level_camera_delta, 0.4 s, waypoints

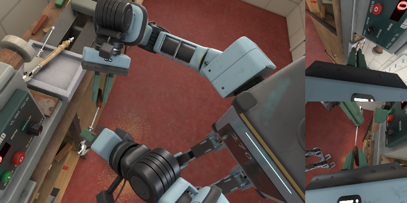R -34 498 263, -9 73 -68, -97 -22 -11, 15. L -48 492 154, -63 61 48, -58 -78 23, 5. Camera 798, 19 87 46, 98 -22 0

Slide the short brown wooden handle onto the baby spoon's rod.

R501500497497515497485 L499500500500499500495
